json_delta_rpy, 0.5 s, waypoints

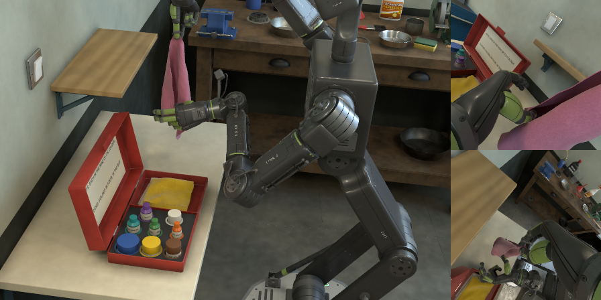R 502 -113 1254, 1 26 -97, -4 -97 -26, 0, tips 17 42 123, 25 53 125, 7 52 124, -10 43 56, -22 42 51. L 527 -40 1036, 83 -46 -31, -50 -87 -4, 58, tips 15 -11 124, 24 -84 125, 7 -84 125, -10 -40 66, -21 -39 59. Base. Camera 210 1626 1965, 6 -84 -53, -99 -10 5

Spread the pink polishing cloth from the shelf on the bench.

{"right": {"position": {"x": 0.0, "y": 0.2, "z": 0.1}, "rotation": {"roll": -0.1, "pitch": 0.0, "yaw": 0.0}, "thumb": {"thumb_x": 0.7, "thumb_y": 16.2, "thumb_z": -6.9}, "index": {"index_x": -3.2, "index_y": -10.4, "index_z": -4.3}, "middle": {"middle_x": -1.3, "middle_y": -6.6, "middle_z": -3.5}, "ring": {"ring_x": -0.3, "ring_y": -0.6, "ring_z": 0.1}, "little": {"little_x": 1.1, "little_y": -0.5, "little_z": 0.6}}, "left": {"position": {"x": 1.1, "y": 0.8, "z": -4.2}, "grip": 0.62, "thumb": {"thumb_x": 0.0, "thumb_y": 1.9, "thumb_z": 0.0}, "index": {"index_x": 0.0, "index_y": -0.3, "index_z": 0.0}, "middle": {"middle_x": 0.1, "middle_y": -0.3, "middle_z": 0.0}, "ring": {"ring_x": -0.8, "ring_y": -0.3, "ring_z": 0.3}, "little": {"little_x": 0.6, "little_y": -0.4, "little_z": 0.4}}, "base": {"forward": 0.0, "left": -0.1, "turn_left": 0.0}}
